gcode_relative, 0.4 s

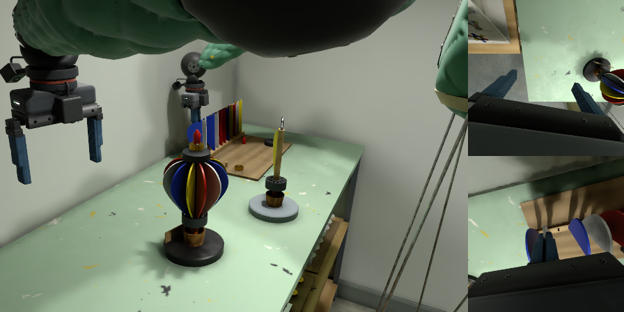R 932 -87 128, -7 -1 -100, 24 -97 0, 3. L 579 623 291, 0 0 -100, 0 -100 0, 110. Base. Camera 14 948 547, 55 -76 -35, -80 -60 6

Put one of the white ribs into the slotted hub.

T1 G91 G1 X1.7 Y0.4 Z22.4 A0.0 B0.0 C0.0 S0.3
